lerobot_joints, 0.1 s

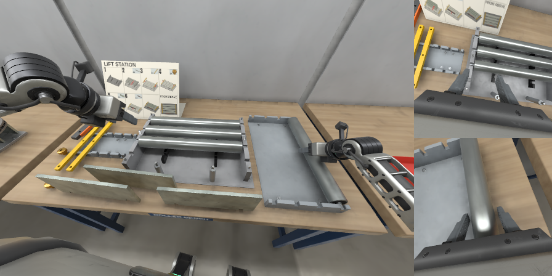R joints 28 44 -27 85 -137 58 10, 574 -345 34, 59 7 -80, 12 -99 0, 63. L joints 82 90 -76 135 -112 73 52, 400 341 231, 55 4 -83, 7 -100 0, 60. Torso joints 431. Base. Head 11 46. Camera 119 16 502, 68 14 -72, 20 -98 0
{"right_j1.pos": 27.9, "right_j2.pos": 43.8, "right_j3.pos": -27.4, "right_j4.pos": 84.5, "right_j5.pos": -136.6, "right_j6.pos": 58.0, "right_j7.pos": 10.0, "right_grip.pos": 57, "left_j1.pos": 81.9, "left_j2.pos": 90.4, "left_j3.pos": -76.1, "left_j4.pos": 135.0, "left_j5.pos": -111.7, "left_j6.pos": 72.6, "left_j7.pos": 52.0, "left_grip.pos": 54, "t1.pos": 431.3, "forward.pos": 0.0, "left.pos": 0.0, "turn_left.pos": 0.0, "pan.pos": 11.5, "tilt.pos": 45.9}

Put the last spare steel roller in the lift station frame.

{"right_j1.pos": 27.8, "right_j2.pos": 43.6, "right_j3.pos": -27.5, "right_j4.pos": 84.4, "right_j5.pos": -136.8, "right_j6.pos": 57.7, "right_j7.pos": 10.1, "right_grip.pos": 57, "left_j1.pos": 81.9, "left_j2.pos": 90.4, "left_j3.pos": -76.1, "left_j4.pos": 135.0, "left_j5.pos": -111.7, "left_j6.pos": 72.5, "left_j7.pos": 52.0, "left_grip.pos": 54, "t1.pos": 431.3, "forward.pos": 0.0, "left.pos": 0.0, "turn_left.pos": 0.0, "pan.pos": 11.5, "tilt.pos": 45.9}
